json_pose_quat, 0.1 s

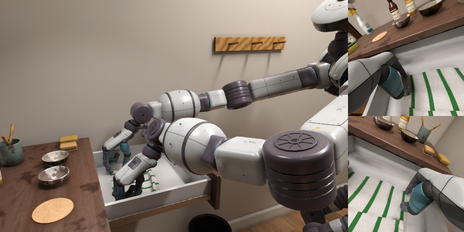R 930 341 754, -8 10 -99, 79 62 0, 16, tips 21 33 153, 23 84 155, 9 54 93. L 776 495 754, 11 -5 -99, -42 -91 0, 16, tips 21 -32 153, 23 -83 155, 9 -54 93. Camera 362 1091 1275, 36 -88 -31, -92 -38 -1
{"right": {"position": [0.930, 0.341, 0.754], "rotation": [0.056, -0.436, -0.898, -0.028], "gripper": 0.016, "thumb": [0.021, 0.033, 0.153], "index": [0.023, 0.084, 0.155], "middle": [0.009, 0.054, 0.093]}, "left": {"position": [0.776, 0.495, 0.754], "rotation": [0.014, 0.975, -0.213, 0.058], "gripper": 0.016, "thumb": [0.021, -0.032, 0.153], "index": [0.023, -0.083, 0.155], "middle": [0.009, -0.054, 0.093]}}

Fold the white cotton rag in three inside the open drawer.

{"right": {"position": [0.930, 0.341, 0.751], "rotation": [0.056, -0.437, -0.897, -0.029], "gripper": 0.017, "thumb": [0.021, 0.032, 0.153], "index": [0.022, 0.085, 0.155], "middle": [0.008, 0.054, 0.093]}, "left": {"position": [0.776, 0.495, 0.752], "rotation": [0.015, 0.975, -0.213, 0.058], "index": [0.022, -0.083, 0.155]}}
